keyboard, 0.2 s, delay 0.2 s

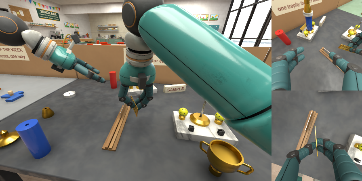R -2 190 293, -6 96 28, 97 -1 24, 0, tips 0 -8 145, 12 6 146, -12 7 146. L -142 133 392, 64 63 43, 55 1 -83, 67, tips 0 43 145, 12 -42 147, -12 -41 147. Base. Head 9 26. Camera 1049, 0 44 90, 100 0 0

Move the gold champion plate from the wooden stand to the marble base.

R> d27 r3 s4 q8
